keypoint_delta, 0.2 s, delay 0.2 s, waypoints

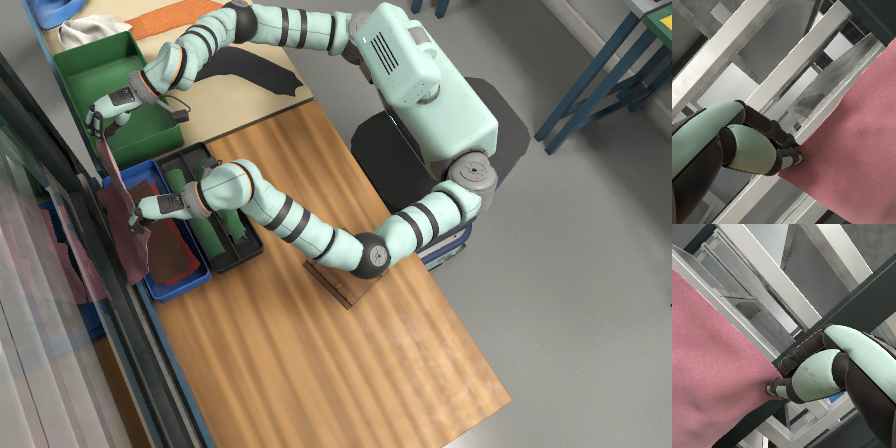R -382 875 559, -48 84 -27, -73 -54 -41, 0, tips 13 33 105, 18 42 105, 4 42 105. L -280 873 369, -55 82 -19, 77 58 27, 0, tips 17 -37 104, 20 -44 106, 4 -38 104. Base. Camera 1938, 8 91 40, 100 -8 0

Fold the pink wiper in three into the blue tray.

R507508504499498499499498499t503525489i498485493m500491496 L508507505499500499500500500t498479490i497515493m500503498 B500499500
